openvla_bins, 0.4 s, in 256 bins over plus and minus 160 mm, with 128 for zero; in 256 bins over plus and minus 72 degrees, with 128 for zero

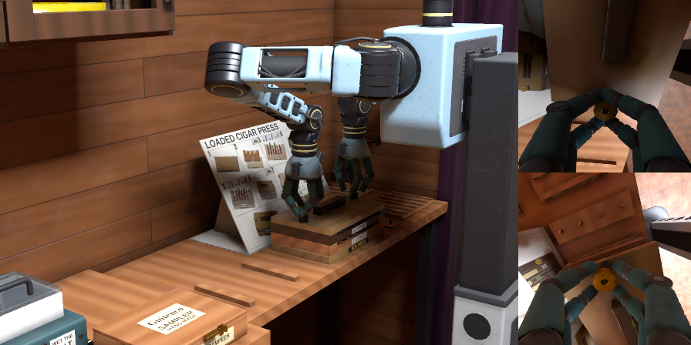R 246 37 1864, 1 97 25, 54 21 -81, 19, tips 18 -18 131, 19 18 131, -19 18 131, -19 -17 131. L 104 88 1683, 0 97 25, 86 13 -49, 0, tips 20 3 128, 19 -7 130, -19 -5 129, -19 5 129. Base. Camera 617, -1 -97 -25

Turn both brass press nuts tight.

128 128 128 127 47 107 44 128 128 128 128 128 128 128 128 128 128 128 128 128 128 128 128 210 149 0 128 128 128 128 128 128 128 128 128 128 128 128 128 128 128
